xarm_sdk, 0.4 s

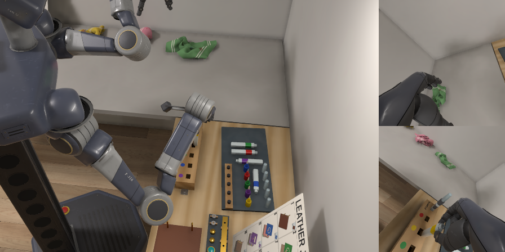R 472 -130 137, 0 1 -100, 52 86 0, 5, tips 16 33 124, 15 61 125, 7 45 63, -10 42 56, -22 42 51. L 477 263 381, 0 0 -100, -100 0 0, 96, tips 15 12 123, 21 -106 124, 4 -106 125, -13 -107 122, -28 -104 102. Base. Camera 97 -908 1041, 28 63 -72, 91 -40 0
right.set_servo_cartesian([472.4, -129.7, 136.7, 179.7, -0.1, 148.9])
right.set_gripper_position(47)
right.move_thumb(15.5, 32.8, 123.6)
right.move_index(15.5, 61.0, 124.9)
right.move_middle(6.5, 45.1, 62.7)
right.move_ring(-10.2, 42.4, 55.9)
right.move_little(-21.9, 41.5, 50.7)
left.set_servo_cartesian([477.5, 262.6, 381.5, 180.0, 0.0, -90.0])
left.set_gripper_position(850)
left.move_thumb(15.1, 12.0, 123.1)
left.move_index(21.1, -105.7, 124.2)
left.move_middle(4.0, -106.2, 125.3)
left.move_ring(-12.5, -106.9, 121.5)
left.move_little(-28.1, -104.4, 102.2)
base.move(0.0, 0.0, 0.0)

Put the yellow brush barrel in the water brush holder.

right.set_servo_cartesian([463.7, -124.4, 135.7, 179.8, -0.1, 148.9])
right.set_gripper_position(0)
right.move_thumb(16.3, 42.1, 121.3)
right.move_index(17.4, 50.8, 121.5)
right.move_middle(6.5, 44.7, 62.9)
right.move_ring(-10.4, 42.6, 55.8)
right.move_little(-21.5, 41.5, 50.6)
left.set_servo_cartesian([477.8, 262.5, 381.4, 179.9, 0.0, -90.0])
base.move(0.1, 0.0, 0.0)
